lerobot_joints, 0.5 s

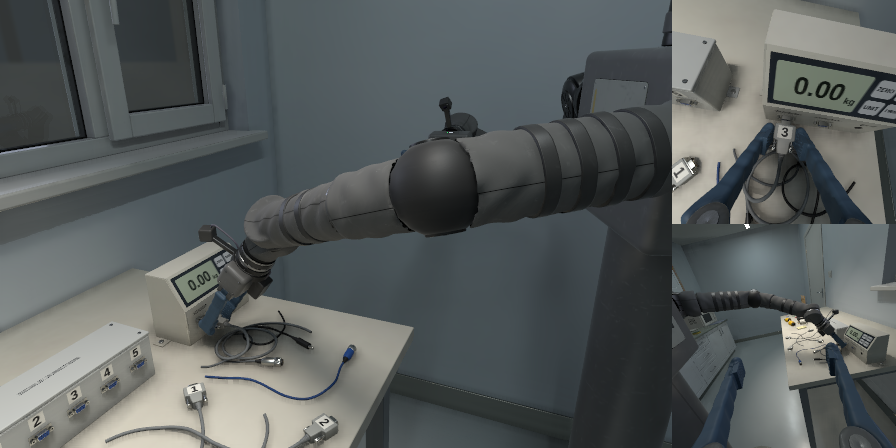R joints -16 39 33 131 -83 87 -75, 356 -243 1091, 32 94 -10, 94 -33 -3, 124. L joints 84 17 -110 64 -125 47 35, 768 70 848, 56 -17 -81, -29 -96 0, 30. Camera 436 782 1290, 13 -94 -33, -99 -13 -3
{"right_j1.pos": -16.1, "right_j2.pos": 38.7, "right_j3.pos": 33.2, "right_j4.pos": 131.1, "right_j5.pos": -82.7, "right_j6.pos": 86.9, "right_j7.pos": -74.6, "right_grip.pos": 100, "left_j1.pos": 84.3, "left_j2.pos": 17.0, "left_j3.pos": -109.5, "left_j4.pos": 64.2, "left_j5.pos": -125.3, "left_j6.pos": 46.7, "left_j7.pos": 35.0, "left_grip.pos": 24}

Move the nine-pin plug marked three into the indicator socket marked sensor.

{"right_j1.pos": -16.0, "right_j2.pos": 38.7, "right_j3.pos": 33.0, "right_j4.pos": 131.0, "right_j5.pos": -82.7, "right_j6.pos": 86.9, "right_j7.pos": -74.7, "right_grip.pos": 100, "left_j1.pos": 83.4, "left_j2.pos": 14.6, "left_j3.pos": -108.6, "left_j4.pos": 58.8, "left_j5.pos": -122.0, "left_j6.pos": 46.1, "left_j7.pos": 30.6, "left_grip.pos": 0}
